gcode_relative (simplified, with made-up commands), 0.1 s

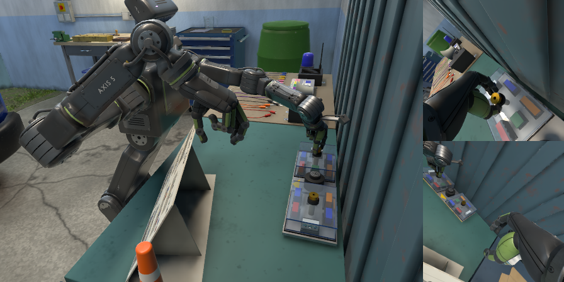R 403 -419 383, 0 0 -100, 97 26 0, 46, tips 15 16 124, 24 77 126, 6 77 125, -10 40 66, -21 39 59. L 620 92 95, 0 0 -100, -27 -96 0, 27, tips 15 -26 125, 24 -68 126, 6 -68 125, -10 -40 66, -22 -39 60. Base. Camera 569 -922 660, -30 83 -48, 95 31 -5

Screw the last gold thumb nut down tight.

T2 G91 G1 X0.2 Y0.2 Z0.7 A0.0 B0.0 C-1.5 S22.6
T2 M100 (thumb) 0.1 1.0 0.0
T2 M100 (index) 0.0 -2.3 0.1
T2 M100 (middle) 0.0 -1.5 0.0
